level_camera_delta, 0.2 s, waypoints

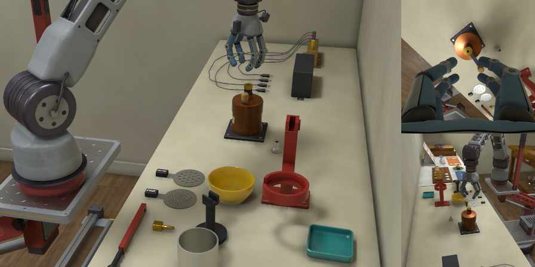R 131 562 1504, 0 100 0, 70 0 -72, 38, tips 18 -27 147, 18 27 146, -18 27 146, -18 -27 146. Camera 1619, 0 47 88, 100 0 0

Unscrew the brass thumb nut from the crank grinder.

R501501496499502500501t500500500i500500500m500500500r500500500
